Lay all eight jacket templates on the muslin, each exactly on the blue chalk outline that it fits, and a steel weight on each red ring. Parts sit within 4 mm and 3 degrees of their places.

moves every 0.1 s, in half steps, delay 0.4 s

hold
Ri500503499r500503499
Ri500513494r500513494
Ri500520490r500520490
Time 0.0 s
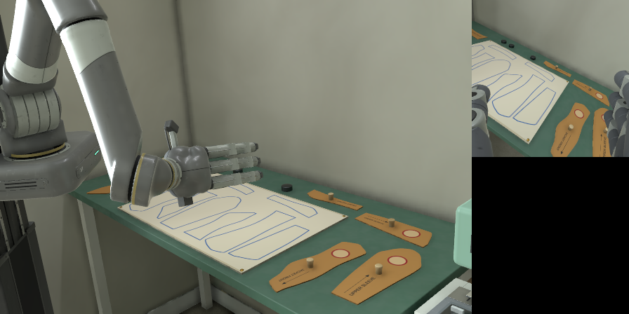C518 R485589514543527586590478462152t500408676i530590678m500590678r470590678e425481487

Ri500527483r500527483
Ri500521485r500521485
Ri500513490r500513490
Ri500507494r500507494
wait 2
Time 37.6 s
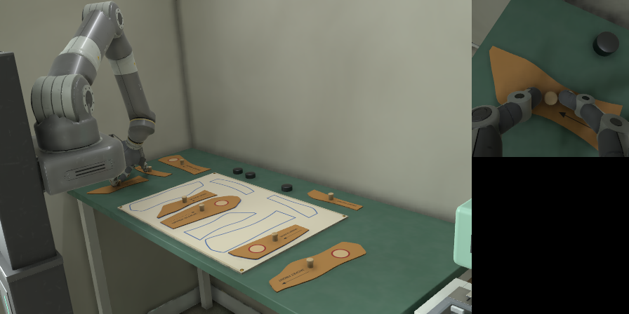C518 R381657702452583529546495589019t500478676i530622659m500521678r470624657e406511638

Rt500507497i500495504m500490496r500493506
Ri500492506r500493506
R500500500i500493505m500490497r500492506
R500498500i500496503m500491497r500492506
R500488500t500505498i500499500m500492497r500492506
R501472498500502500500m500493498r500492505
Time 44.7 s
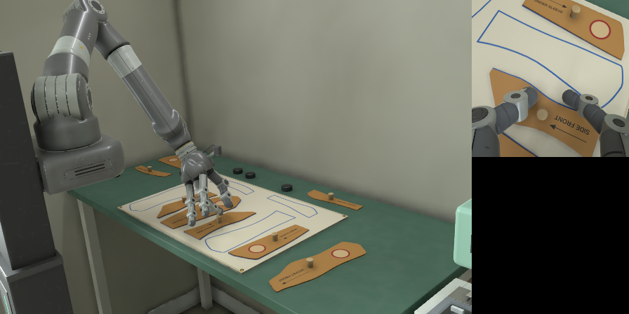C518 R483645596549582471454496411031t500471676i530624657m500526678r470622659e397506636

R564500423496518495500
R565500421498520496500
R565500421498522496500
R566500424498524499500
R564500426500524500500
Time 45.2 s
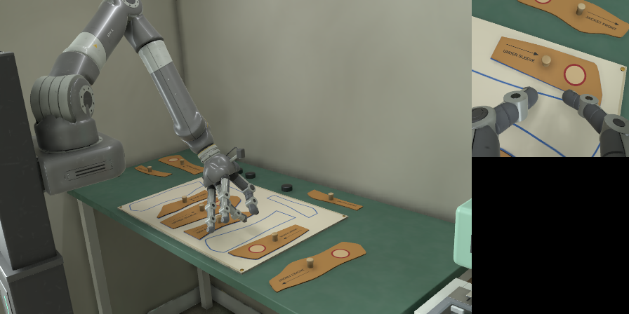C518 R500643574548579462443495418031t500471676i530624657m500526678r470625657e423505631

R566500424500526500500
R567504422500528500500
R560510432498528499500
R551516441497526498500
R538520458498518499500
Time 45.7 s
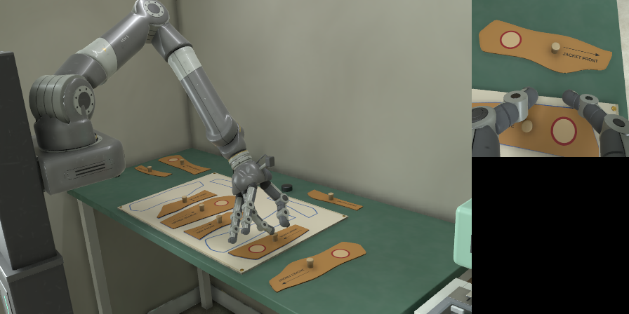C518 R519643553540578451426495432031t500471676i530624657m500526678r470625657e441515628

R523522472498510499500e525540489
R509514487498504499500
hold
R499500502
hold
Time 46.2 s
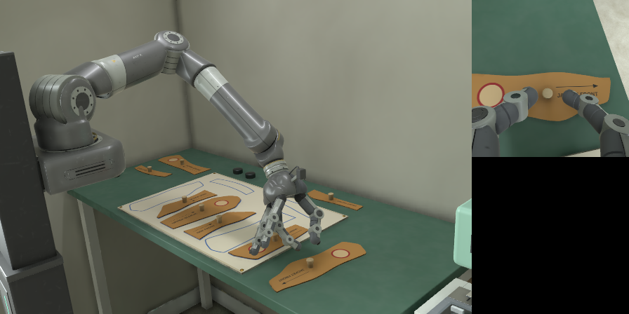C518 R534647535527577442412495453031t500471676i530625657m500526678r470625657e453538628

R500504500t500501500m500498500
R500520500501500498500t500504499i500498502m500494498r500498502
R500538500t500501500i500501500m500499500r500499500
R500538500t500501500
R500526500t500503500m500497500r500501499
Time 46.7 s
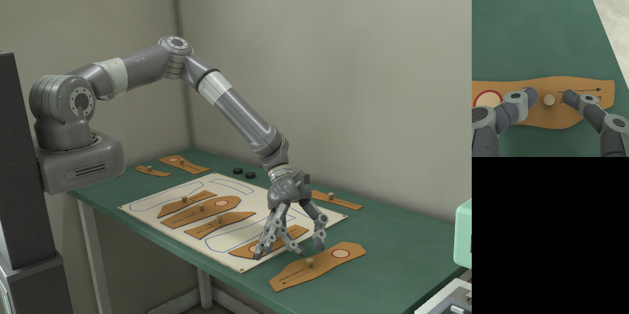C518 R535649533526577441411495454031t500471676i530624657m500526678r470625657e455541627

R500514500t500510500m500495500
R498506499m500495500
Rt500505500m500495500
R500500500t500499500i500501499m500495500
Rt500502499m500496498r500502498
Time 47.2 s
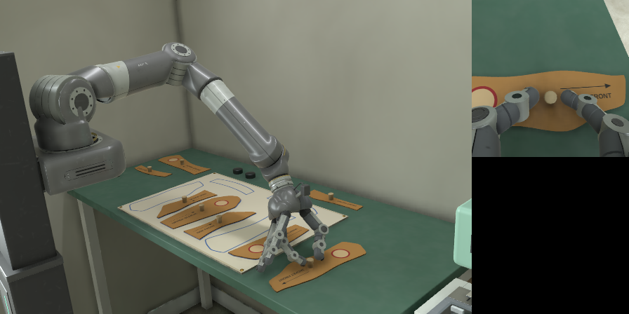C518 R535656533526577441411496455027t500474676i530624657m500523678r470620661e456546626

R500502500t500505498i500498502m500493497r500499501
Rt500509497i500494505m500490496r500495505
R500500500i500490508r500491507
Rm500490496r500492506
Ri500492506r500492506
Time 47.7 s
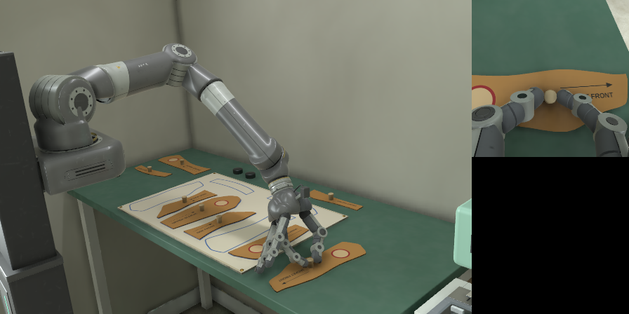C518 R535657533526577442411496454015t500480676i530623658m500518678r470622659e456546626

R500498500i500492505r500492505
R500488500i500492505r500492505
R500474503i500493504r500493504
R496452512500494500500t500506498i500493504m500491497r500493504
R494438525500488500500
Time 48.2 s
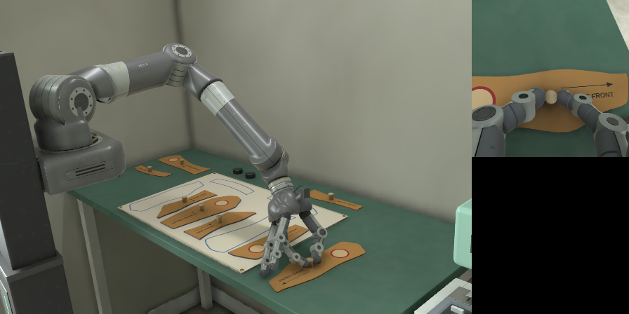C518 R535657533526577442411496454013t500481675i530612667m500518678r470611668e456546626

R486438549500474500500i500495503r500495502
R478450571500462500500i500496502
R473474582500456500500r500497501
R471494583500454500500r500496502
R471500583500452500500e504406444
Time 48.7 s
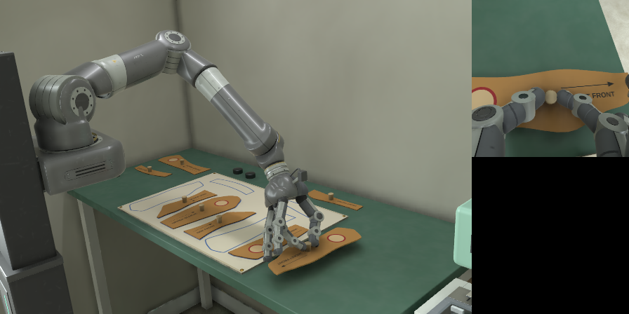C518 R534646537531577444415496448013t500481675i530601674m500518678r470601674e453537628

R471498583500452500500i500499500e503426448
R467498585500452500500e505440452
R467500582500452500500i500498500e506454458
R465500578503450500500e505466466
R463500577503450500500e502474474
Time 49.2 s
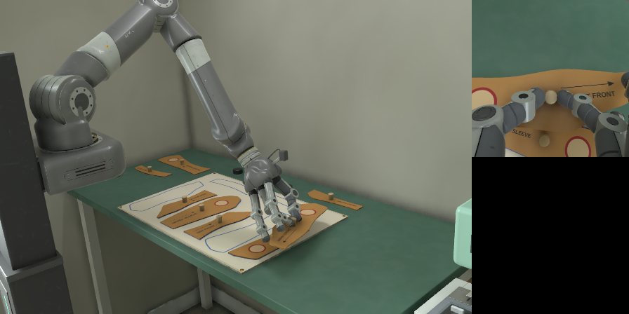C518 R527641561552577462446496416013t500481675i530598675m500518678r470595676e448506619

R460500575502452501500e502480477
R460502572500452500500
R459502569500452500500
R458502568502452501500
R456500567502452501500
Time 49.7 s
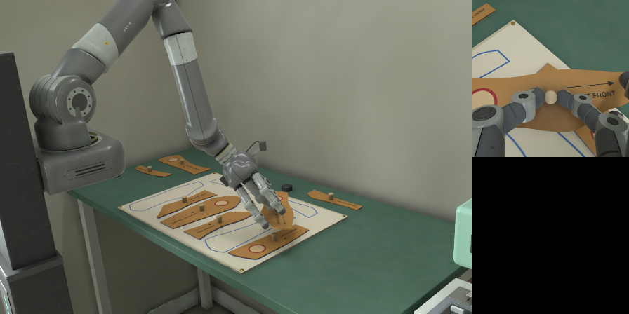C518 R517641584564576490490496401013t500481675i530595676m500518678r470594677e448494610

R454500566502452501500
R453502565500452500500e502498497
R452502562499450502500
R451502561499450502500e501500498
R451502561502452501500e502502501
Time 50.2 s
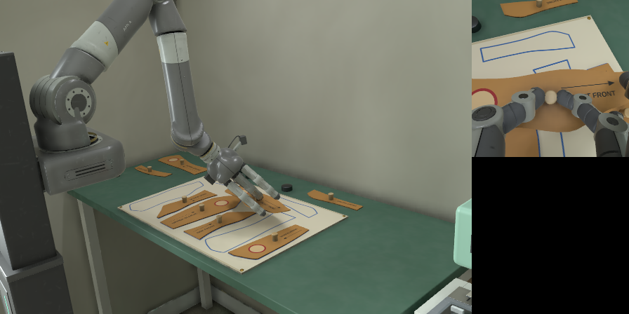C518 R504640605562576520536495407013t500481675i530595676m500518678r470594677e448491606

R448502561502452501500e503502500
R446502560500452500500
R446500557500452500500
R443500557499450502500e493500502
R441502556499450502500e492500507
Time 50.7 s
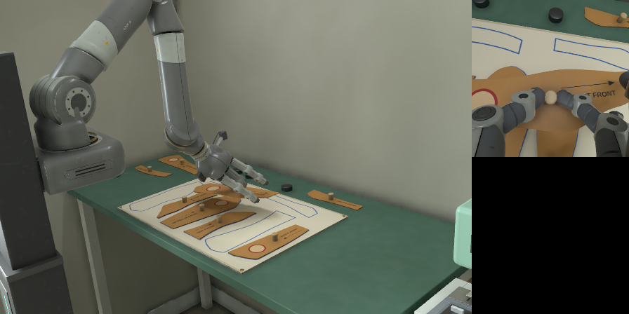C518 R490641624546576546575495434013t500481675i530595676m500518678r470594677e447491606

R440502555500452500500e492502507
R438500554502452501500e490502510
R435500554500452503500
R434500553499452502500
R432500552500452500500
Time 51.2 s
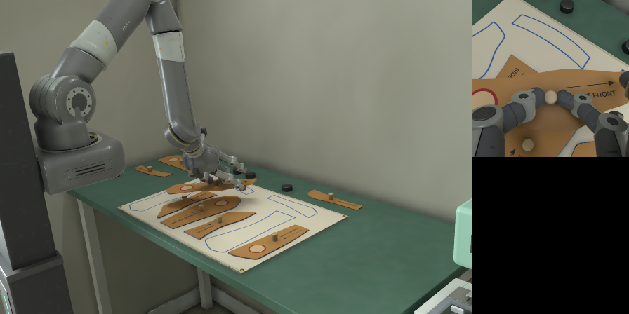C518 R473641641520576561597495475013t500481675i530595676m500518678r470594677e445490608

R429502552500452500500e479506522
R428506551500452500500e477512528
R434518546499456502500e483522530
R443528537499462502500
R461534526500476500500
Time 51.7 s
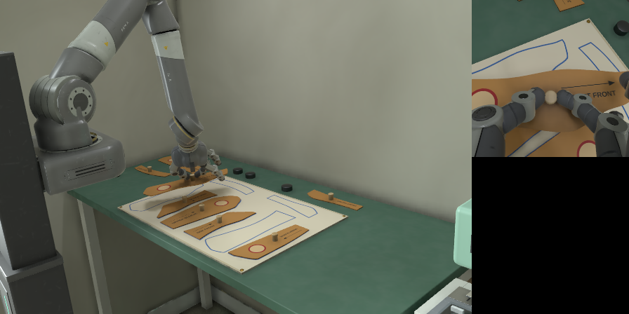C518 R453641656490576564597495522013t500481675i530595676m500518678r470594677e442491611

R478532513500488500500
R492520504502494501500
hold
hold
hold
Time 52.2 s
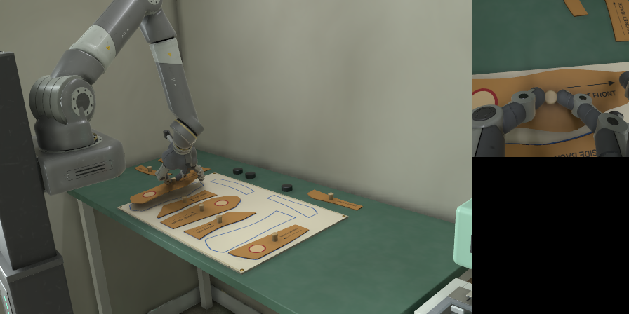C518 R437648666469577556585495553013t500481675i530595676m500518678r470594677e438497619

R500512500498502499500
R500524500498504499500t500505498i500499501m500493497
R500524500m500493498r500501499
R500518500i500501500m500494498r500502499
R500510500t500504499i500502499r500503498
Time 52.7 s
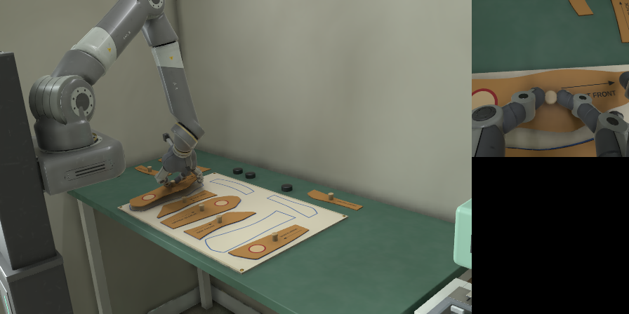C518 R437650667468576556584495554013t500481675i530595676m500518678r470594677e439500620

R500508500t500503499m500495498r500502499
Rt500501500i500499500m500498500r500499500
R500502500t500499500m500501500r500498501
Rt500498500m500502500
Rt500496500m500503500
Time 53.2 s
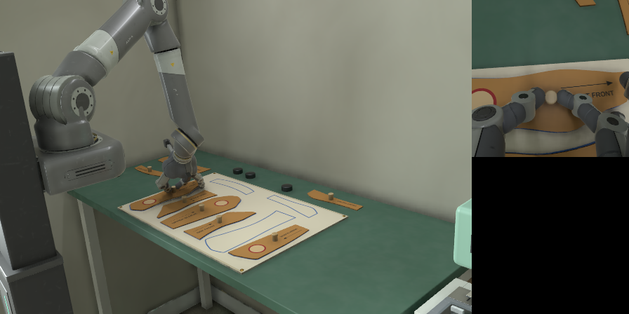C518 R437655667469577556585495553013t500481675i530596676m500518678r470596675e440504623

Rt500495500m500504500
Rt500495500i500515493m500504500r500507496
Rt500496500i500520489r500517491
R500502500r500523486
R500496500t500496500i500514490m500503500r500521485
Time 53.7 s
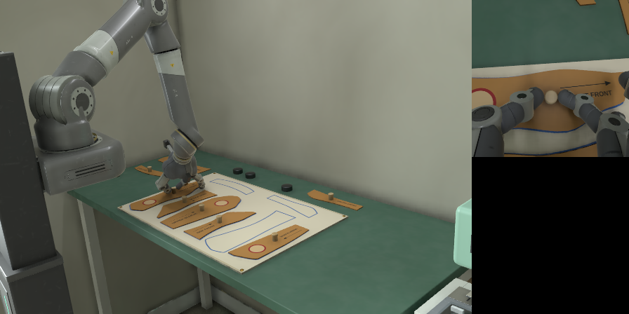C518 R437655667470577556585495553019t500478676i530595676m500521678r470596675e440505623

R499476504500502500500i500512491e486478495
R498454513500508500500i500509493r500506495e474460488
R497446535497516500500
R497450555497524500500i500502498r500501499
R498468568500530500500
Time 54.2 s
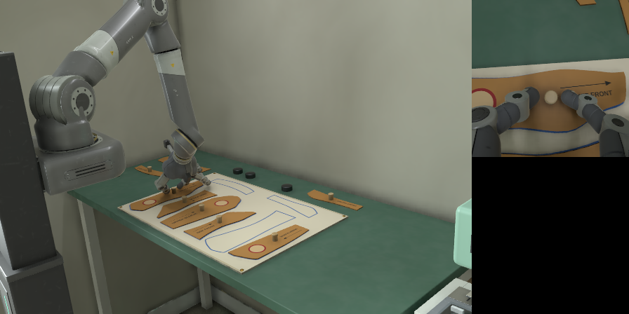C518 R437654667469577556585495553029t500473676i530618663m500525678r470620660e440505623

R496488574501534498500e457494515
R496498576503534500500i500503498e454506526
R495500578504534501500e454512529
R498500578506536499500i500502498
R499500576502536497500
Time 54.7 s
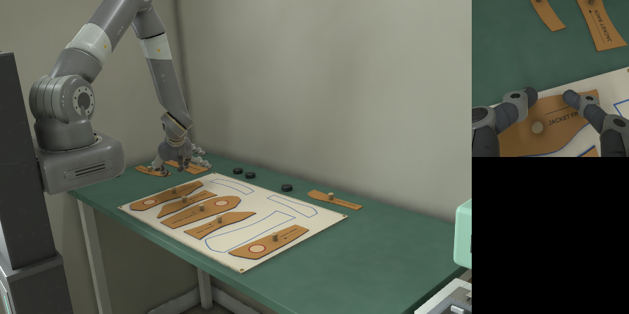C518 R437643680482577561594496534032t500471676i530623659m500526678r470624657e432494620

R496502576498536499500
R496500576496536499500
R497500575491534498500
R496500574487532501500
R498498573484532501500
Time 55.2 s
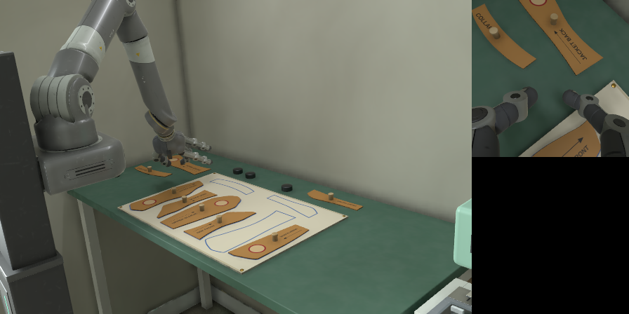C518 R436643702503576565600496501032t500471676i530625656m500527678r470625657e418497627

R499498569483530503500
R496496569484530505500
R499498569484530505500
R500500567484530505500e484564528
R500504564485528507500e499574529
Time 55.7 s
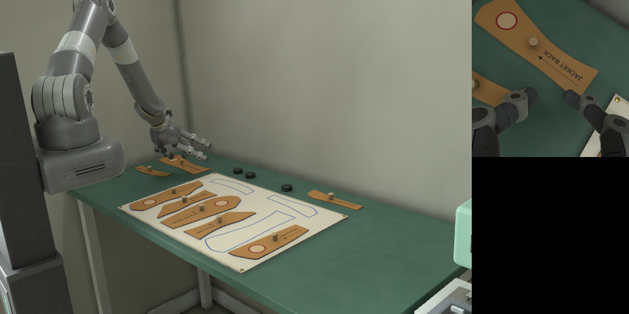C518 R435643722520583552595496470032t500471676i530625656m500527678r470625657e402503634

R502508558488526506500
R500512554491524506500
R500516544494520505500
R501522533498514503500
R501518518
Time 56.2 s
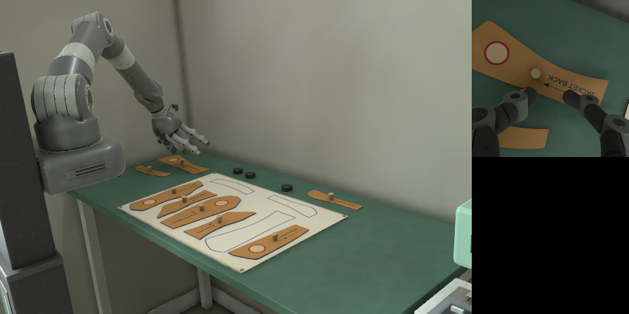C518 R435644741526591532583495445032t500471676i530625656m500527678r470625657e396519641

hold
hold
hold
R498520503t500502500m500498500
R496540505i500499501m500496499r500499501
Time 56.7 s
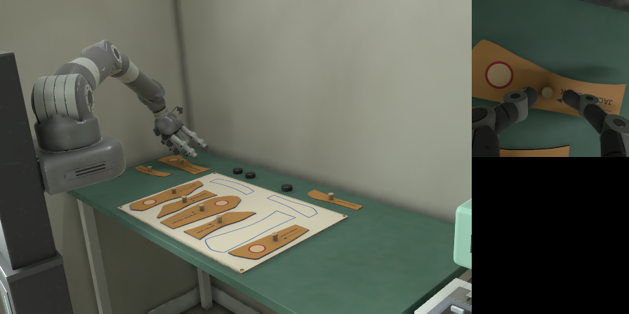C518 R435649749527593524575495434032t500471676i530625656m500527678r470625657e398540646

R499540502t500505499i500494505m500491498r500495504
R500526503502500501500t500501500i500499501m500498500r500500501
R500512500t500504499i500498502m500495499r500498502
R500506500t500506500i500503498m500497501r500503498
Rt500509501
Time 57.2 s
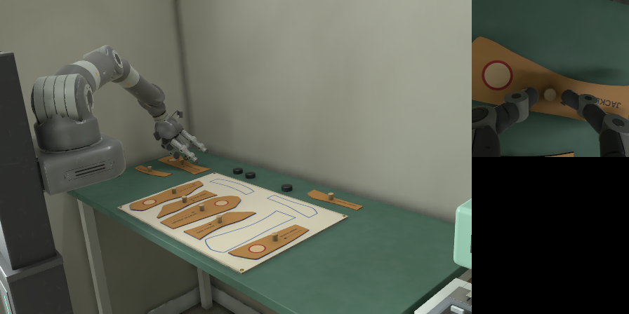C518 R434654750527593524575495434028t500473676i530625657m500524678r470624657e398545646

R498502499t500503501m500502501
Rt500504500
R501500498t500501499i500501499m500495498r500499501
Rt500504498i500499501m500490497r500496503
Rt500506497i500494505m500486495r500492507
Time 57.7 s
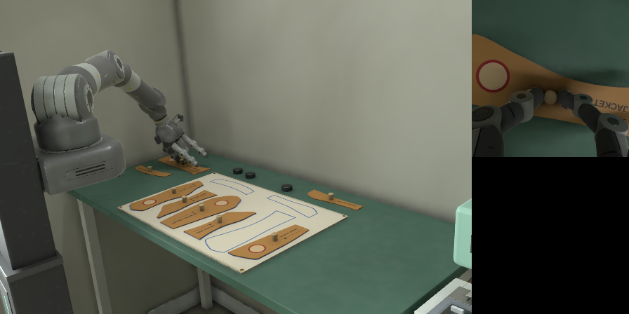C518 R434657750527593525575496434016t500480676i530623659m500519678r470625657e399548647

R500500500t500507497i500491507m500489496r500493506
Ri500491507r500492506
R500498500i500492506m500490497r500492506
R501486498i500492505r500492506
R502472494t500506498r500492505
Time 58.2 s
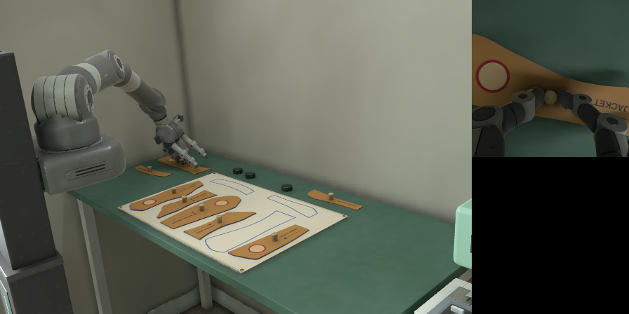C518 R434657750527593525575496434013t500481675i530619662m500517677r470620661e399548647

R506454485500496500500
R511442471500492500500i500494503m500491497r500497501
R521442451500488500500i500493504r500496502
R527450433497482500500i500493503r500494503
R532466419497478500500i500495502r500493504
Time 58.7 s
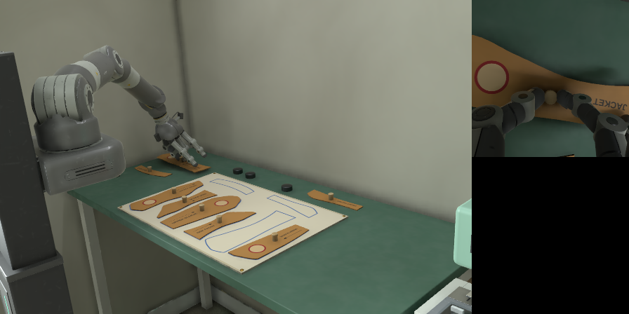C518 R435653749526593525576496435013t500481675i530606671m500517678r470607671e398545646

R537486408500476500500i500496502r500494503
R540498401500474500500i500497502
R542500399497474500500
R540500401497474500500r500498501
R540500401499472502500
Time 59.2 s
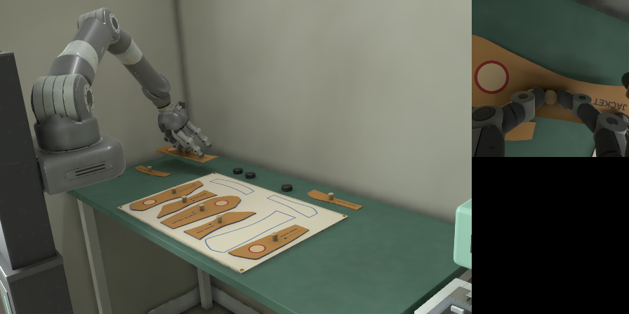C518 R442640733522593529585496448013t500481675i530598675m500517678r470599675e401517640

R540500401499472502500
R542500402499474502500
R541500404499474502500
R540500405499474502500
R540500408499474502500
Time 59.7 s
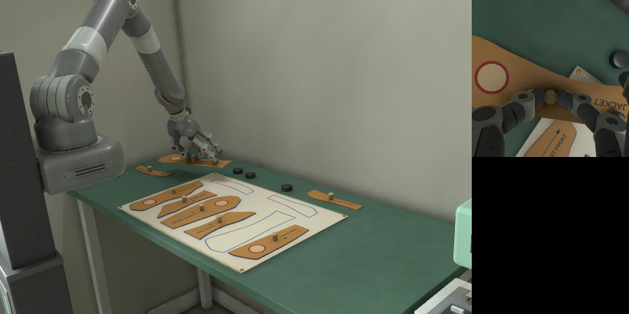C518 R453640705514593534596495472013t500481675i530595677m500517678r470596676e420498627

R540500408499474502500
R540500408499476502500
R539500407499476502500e576498410
R540500405499474502500e570502405
R540502408499474502500e565506401
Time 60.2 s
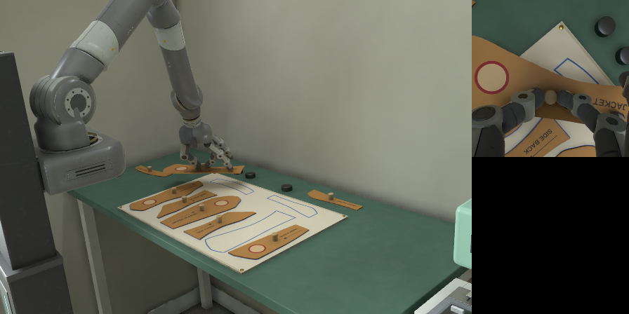C518 R464640678506593536600495498013t500481675i530595677m500517678r470595676e444490608

R540502408499474502500e558510397
R540500405499474502500e552514392
R541500404500474503500e546516387
R542500402500474503500e536520387
R542500402500474500500e526520390
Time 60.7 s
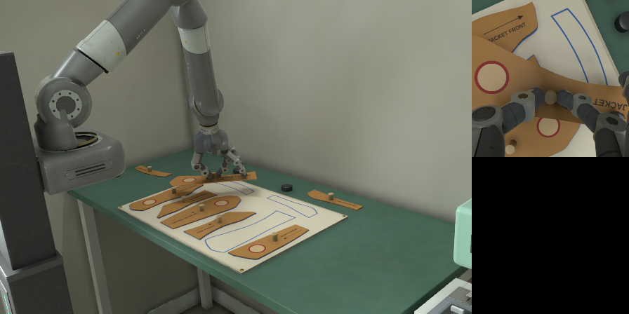C518 R474640652497593536597495523013t500481675i530595677m500517678r470595676e464490583

R541502404500472500500e520522395
R541500404499472502500
R541502404499474502500
R541502404500474500500
R540506405500474500500
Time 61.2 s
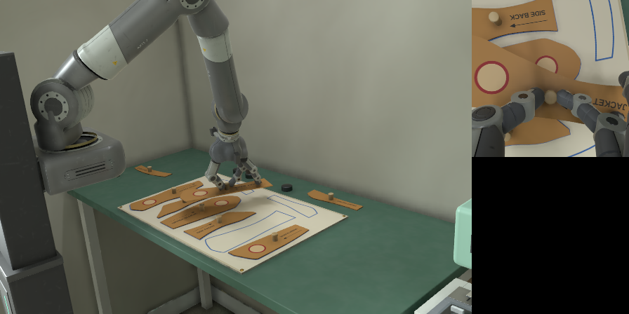C518 R486640625487593534588495547013t500481675i530595677m500517678r470595676e475494552

R539512410499474502500
R535524419499476502500
R527530436498482499500
R516532457498488499500
R508528479
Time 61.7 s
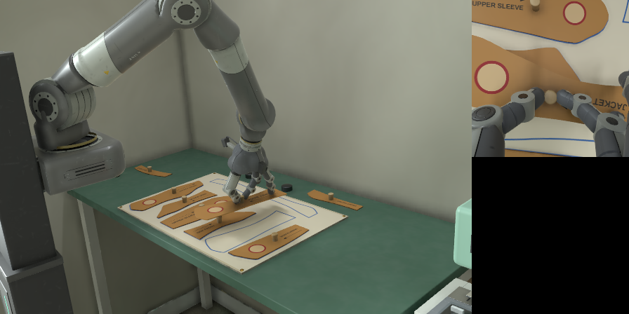C518 R497641598479593530573495568013t500481675i530595677m500517678r470595676e476500527

R505514494
hold
hold
R497500500
R500506500
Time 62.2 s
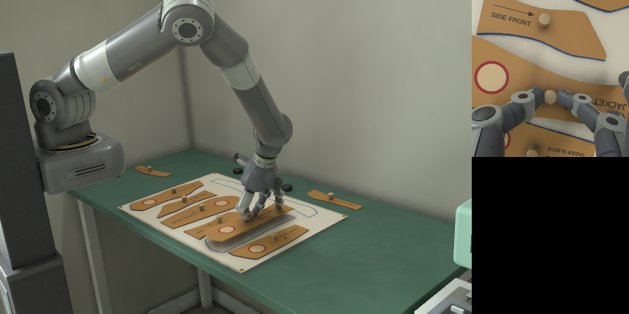C518 R502649585475593526564495577013t500481675i530595677m500517678r470595676e478508519

R501516498
R501524498
R500522500e508518499
R500516500e507516498
R500510500e504510498
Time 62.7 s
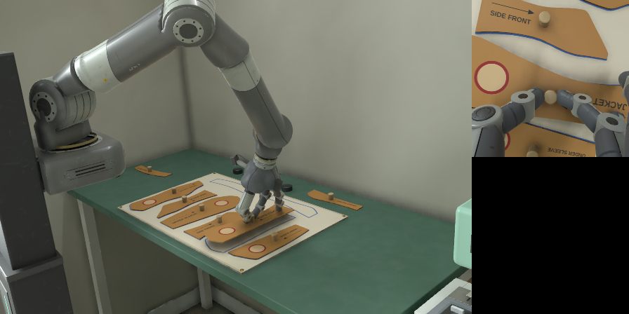C518 R502650585475593526564496577013t500481675i530595677m500517678r470595676e479508520

R500506500t500503499m500494498
R500504500t500501500m500499500
Rt500499500m500501500
Rt500498500m500503500
R500500500t500496500m500503500
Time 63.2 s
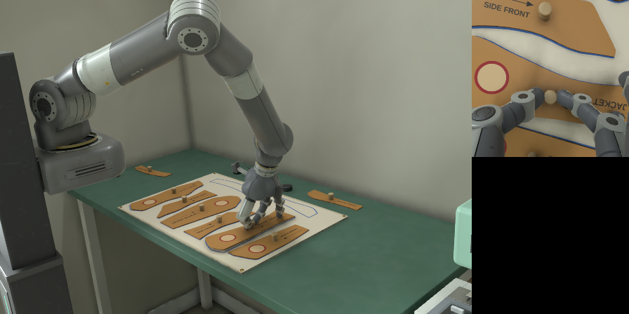C518 R502655585475593526564496577013t500481675i530595677m500517678r470595676e481512519

Rt500495500i500505497m500505500r500505497
Rt500495500i500516491r500516491
Ri500517490r500517490
Ri500516490r500516490
R499492502t500497500i500515489m500503500r500514489
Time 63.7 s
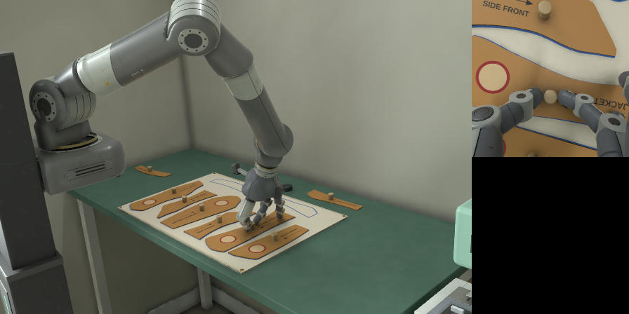C518 R502655585475593526564495577020t500478676i530595677m500521678r470596676e481513519

R494470508500498500500i500512491r500511491
R485450521
R471446543500496503500i500503497r500504497
R458456564502494504500
R451476581505494506500i500502498
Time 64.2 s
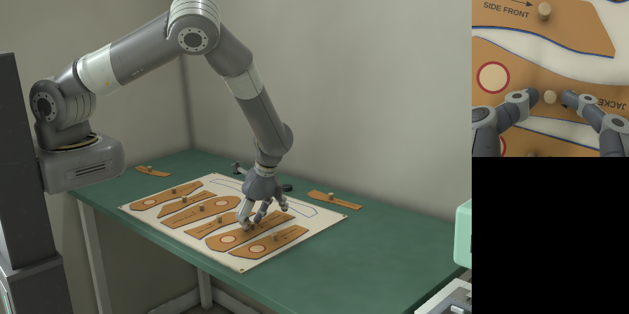C518 R502654585475593526564496577029t500473676i530619662m500525678r470619662e481512519

R446492587506494509500i500505496
R442500589507494510500
R442500589509494512500i500502498e524534528
R445500589511494513500e527542525
R446502587512494514500e526544532
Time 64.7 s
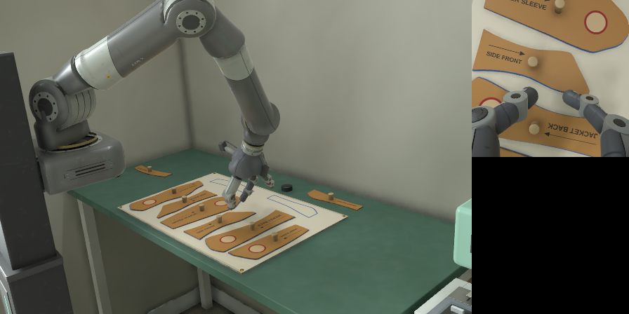C518 R492643602471592527561496579032t500472676i530621660m500527678r470625657e479504526

R445502589511492515500e524544538
R443502587509494514500e522546541
R443500587509494512500e520544544
R445500589507494510500
R445500589506494509500
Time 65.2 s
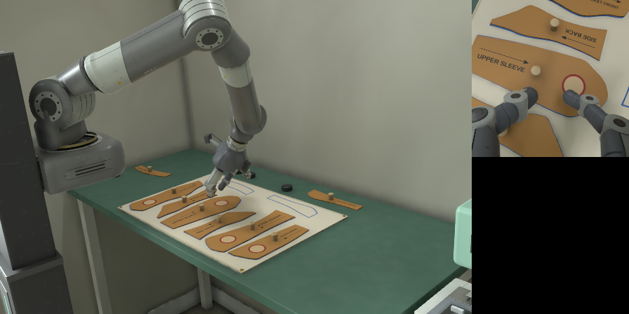C518 R475643627458585532556496583032t500472676i530625657m500527678r470625657e485513536

R442502589505494506500
R442502589505494504500
R442500589503494500500
R442498589501496498500
R442498589499496494500
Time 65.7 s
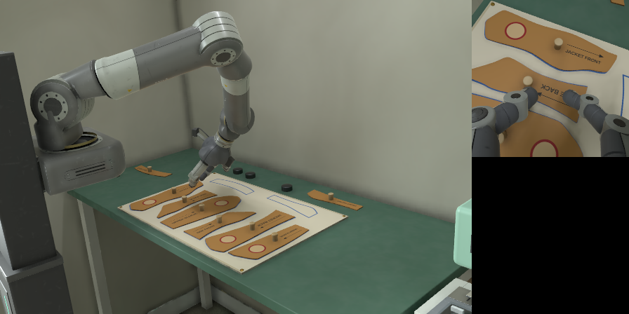C518 R459643652447578534550497586032t500472676i530625657m500527678r470625657e490524552

R442498589498494493500
R441498591497494490500
R441498591497496488500e452488599
R439498589495496486500e444490600
R439498589495496486500
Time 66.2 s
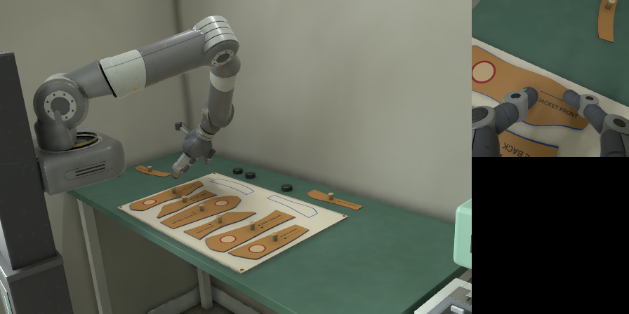C518 R443643677446578531545496589032t500472676i530625657m500527678r470625657e487527576

R441498591495494486500
R441498591495494486500
R441498591497496488500
R441500588498496489500
R443504585499494492500
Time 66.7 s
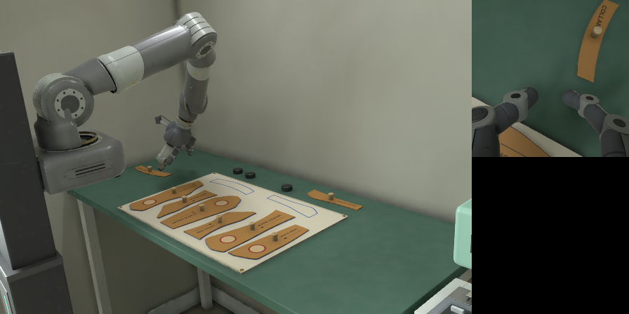C518 R426643702453585524540497592032t500472676i530625657m500527678r470625657e473525605

R449512579500494493500
R460518565
R471524543501498498500
R485522524
R496512509
